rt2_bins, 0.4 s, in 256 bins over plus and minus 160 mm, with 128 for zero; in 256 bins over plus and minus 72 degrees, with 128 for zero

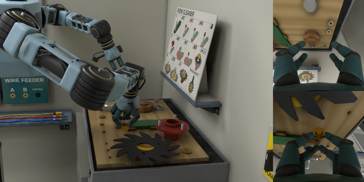R 414 -42 76, -6 37 -93, -99 -17 0, 21, tips 19 -17 131, 19 20 131, -19 7 127, -19 -5 127. L 451 272 177, 43 0 -90, 0 100 0, 62, tips 18 39 131, 19 -39 131, -19 -38 131, -19 39 131. Base. Camera 217 -1198 563, 19 93 -30, 98 -19 4

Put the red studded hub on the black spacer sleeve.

0 114 126 126 128 128 60 240 128 128 128 128 128 128 128 128 128 128 128 128 128 128 128 128 128 128 113 128 128 128 128 128 128 128 128 128 128 128 128 128 128 128
